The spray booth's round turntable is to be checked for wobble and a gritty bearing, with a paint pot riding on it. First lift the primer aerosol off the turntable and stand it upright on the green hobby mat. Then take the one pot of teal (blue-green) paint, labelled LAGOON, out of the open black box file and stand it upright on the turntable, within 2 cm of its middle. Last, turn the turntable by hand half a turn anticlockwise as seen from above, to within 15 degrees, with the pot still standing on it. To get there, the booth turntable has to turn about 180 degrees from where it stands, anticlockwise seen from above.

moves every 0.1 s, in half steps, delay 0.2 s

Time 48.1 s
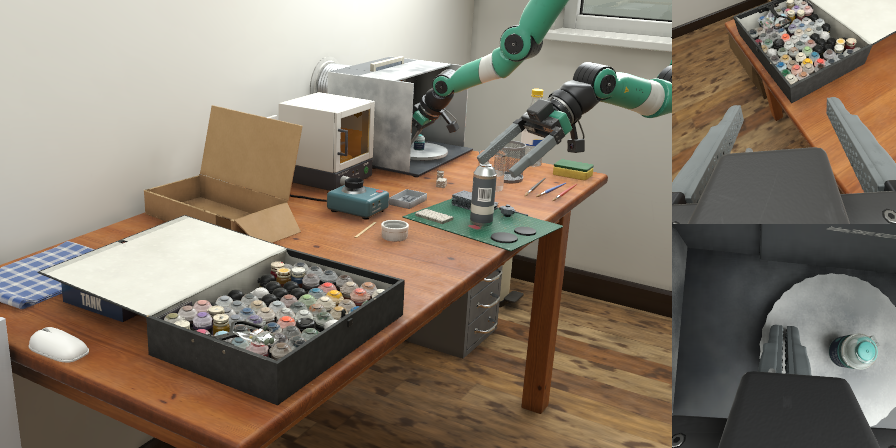C520 R554660848462583540561490579003e618575793 L572605620425554461454500589080e672580672

R532506484502504500500
R542506483502506500500
R555506484502506500500
R570506492500506500500
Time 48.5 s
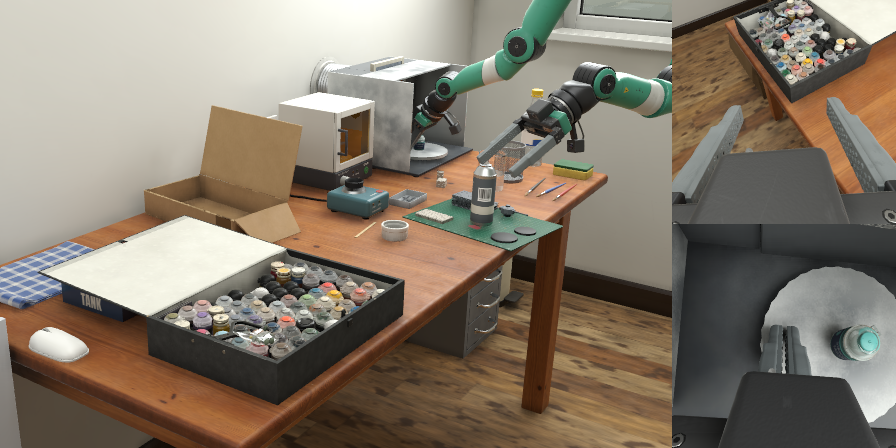C520 R556660847461583541561490578003e621576791 L572605620425554461454500589080e672580672

R581506501502508500500
R589506518502510500500
R591506538504512500500
R583506561504512502500
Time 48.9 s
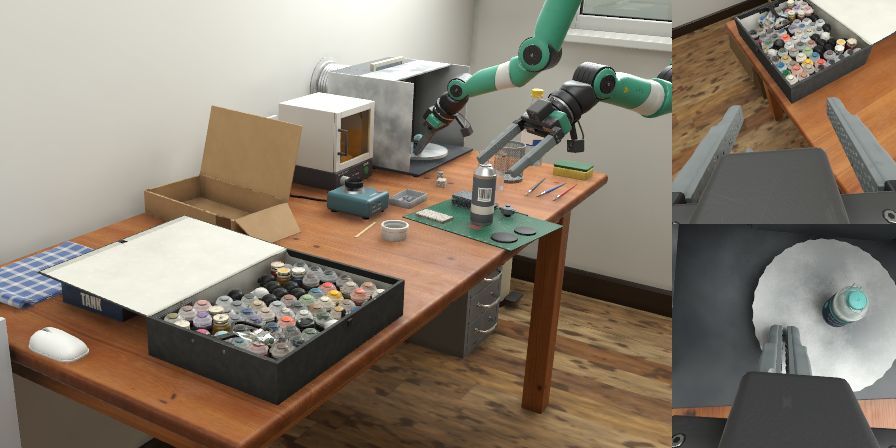C520 R565660844461582542564491577003e630581785 L572605620425554461454500589080e672580672

R573506580506512501500
R551504593506512501500
R527504600506512501500
R504504592504512502500
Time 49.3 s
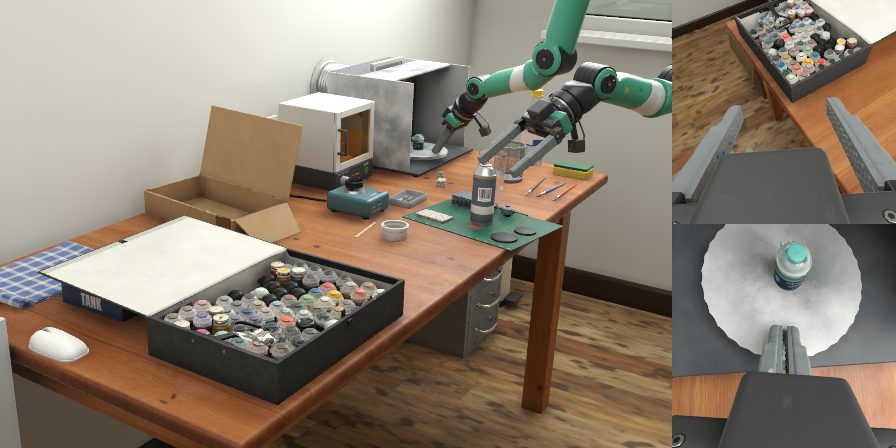C520 R578660850463581545568491573003e637582782 L573605620425554461454500589080e672580672

R487506582504512502500
R477506565502510502500
R471506549502508502500
R474506535
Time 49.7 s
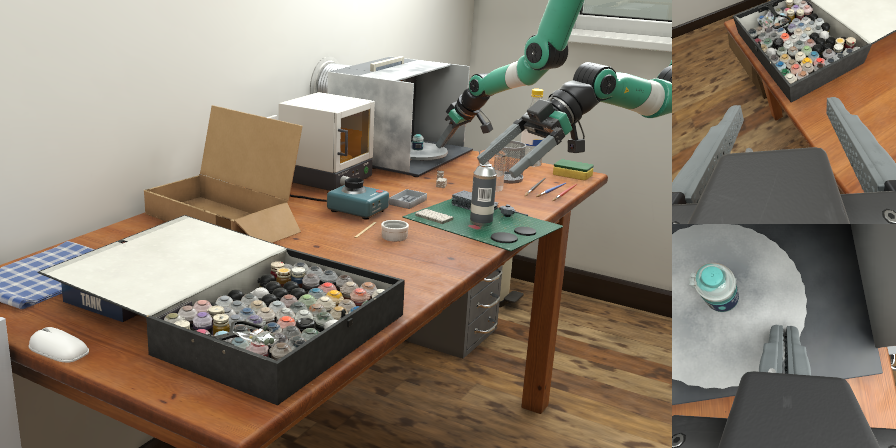C520 R581660866465580549572490568002e633579792 L572605620425554461454500589080e672580672

R477506525500504500500
R482506516500504500500
R485504510
R492490503
